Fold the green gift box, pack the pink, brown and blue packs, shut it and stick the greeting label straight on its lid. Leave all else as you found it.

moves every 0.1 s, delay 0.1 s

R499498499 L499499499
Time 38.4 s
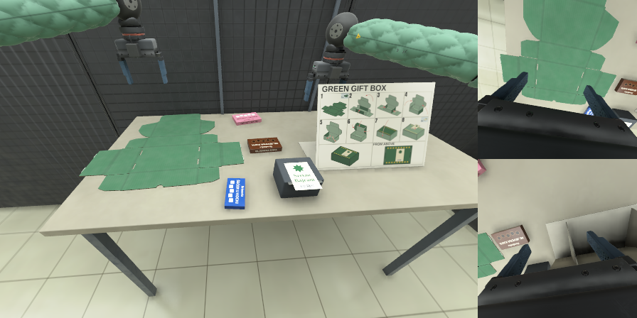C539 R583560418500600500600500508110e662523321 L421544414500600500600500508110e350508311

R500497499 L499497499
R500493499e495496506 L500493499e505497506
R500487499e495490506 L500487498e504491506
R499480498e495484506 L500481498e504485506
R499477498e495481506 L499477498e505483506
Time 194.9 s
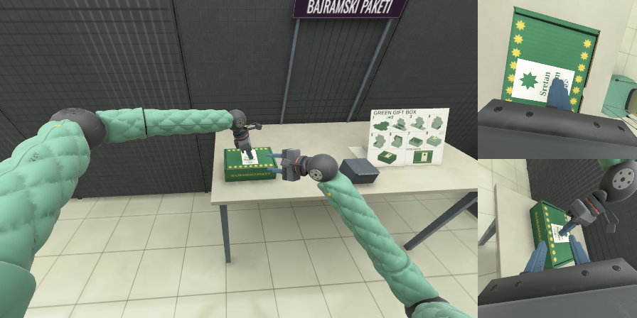C539 R533612386437543564496415553044e637658273 L518634417534594503508500400000e394556349

L499512498
L500503501
L500494500
L497483500
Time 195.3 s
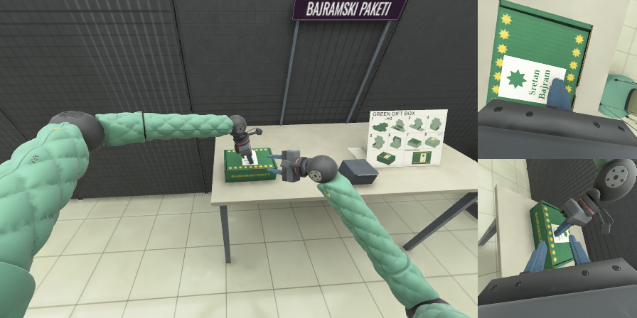C539 R533613386437543565496415553044e638659273 L518637415534594503508500400000e394558350

L482470498e488487496
L464465497500499500510e473485489
L451469499500498500500e465488484
L448478503500496500521e467493484
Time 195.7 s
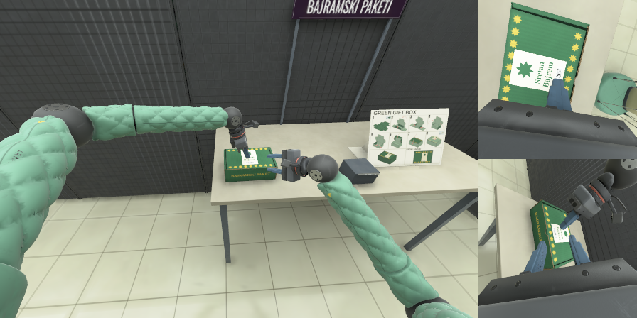C539 R533613386437543564496415553044e637658273 L511627414534594503509500400001e386551346

L448486505500495500500e468499483
L447488507500494500511e469499482
L446491507500494500500e471500482
Re497502504 L446489507500494500511e471499481
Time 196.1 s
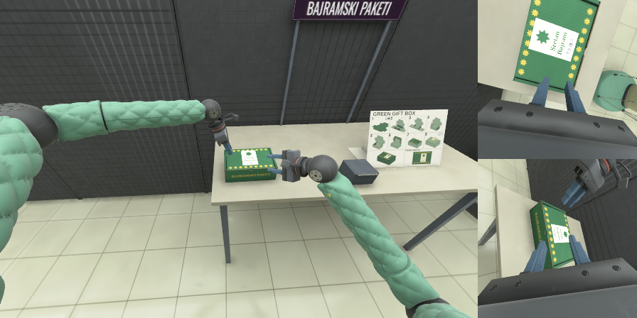C539 R533613386437543564496415553044e638658273 L490620417534594506516500401033e371548338

L446488506500494500500e474499482
L447490505500494500500e476499482
Re497501503 L467494503e487503490
L488497501
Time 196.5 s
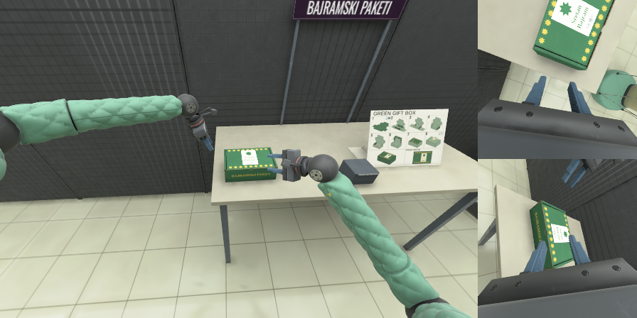C539 R533612386437543564496415553044e638659273 L470616419533594508523500403044e358546328

hold
L501500499
hold
hold
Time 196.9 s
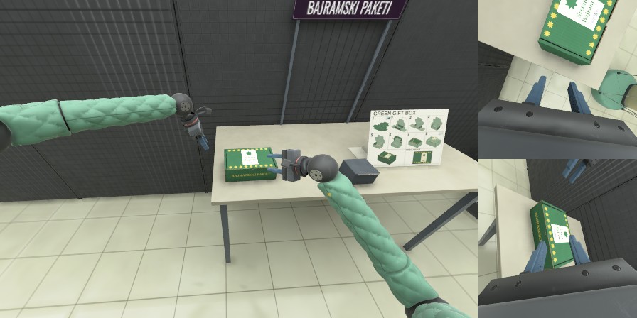C539 R533612386437543564496415553044e638659273 L464616420533594509525500403044e356546327

R500498498 L500498499
hold
hold
hold
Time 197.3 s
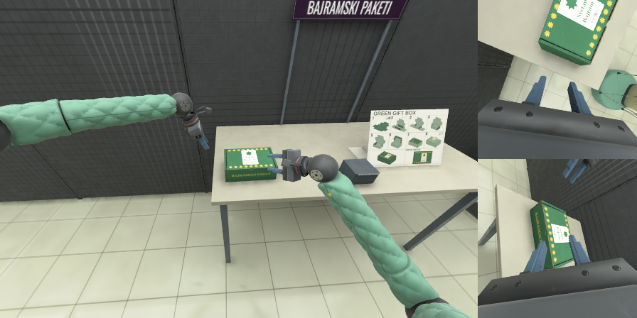C539 R533612386437543564496415553044e638659273 L465615420533594509525500403044e357546327

hold
hold
hold
hold
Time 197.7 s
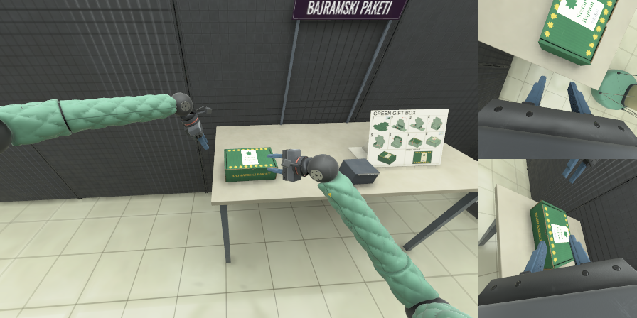C539 R533612386437543564496415553044e638659273 L465615420533594509525500403044e357546327

hold
hold
hold
hold
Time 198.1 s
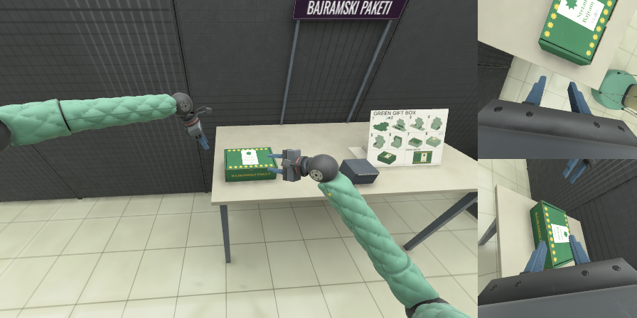C539 R533612386437543564496415553044e638659273 L465615420533594509525500403044e357546327

done
